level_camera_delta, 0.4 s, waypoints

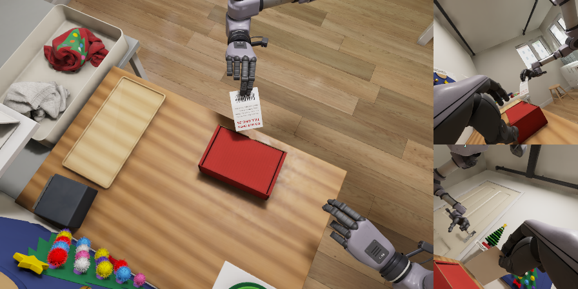R 54 701 402, -5 46 -89, 9 -88 -46, 0, tips 15 40 124, 21 52 124, 5 51 125, -12 43 56, -28 40 51. L 260 728 83, -44 70 56, 58 70 -42, 51, tips 15 -14 124, 24 -80 125, 5 -80 125, -11 -40 66, -27 -38 59. Base. Camera 890, -3 94 34, 100 3 0

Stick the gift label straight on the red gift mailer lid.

R504502448502523505500t500506499i500495498m500497499r500500500l500500500 L452510531505503496490t500495500i500505500m500505500r500501500l500500500
